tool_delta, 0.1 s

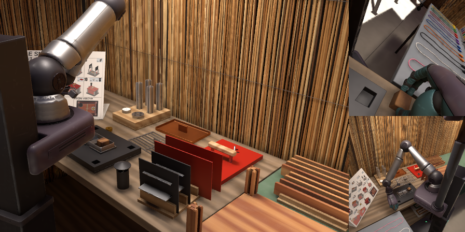R -469 620 1261, 0 100 0, -70 0 -71, 28, tips 15 24 124, 23 67 126, 6 67 125, -10 40 65, -21 39 58. Base. Camera 654, 1 39 92, 100 -2 0

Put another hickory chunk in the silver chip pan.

R501499491500500500484t501514497i499494499m500494498r500500497l501500498 B500500500
